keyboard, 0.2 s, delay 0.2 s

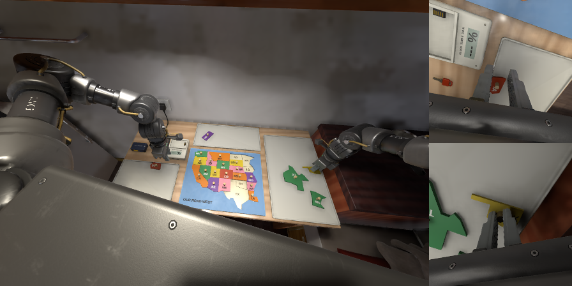R 528 701 307, 1 100 0, 86 0 52, 10. L -228 616 336, 0 100 0, -2 0 -100, 24. Base. Camera 730, 0 83 56, 100 0 0

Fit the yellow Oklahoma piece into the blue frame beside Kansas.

R> a4 r20 x10 L> a10 f4 s1
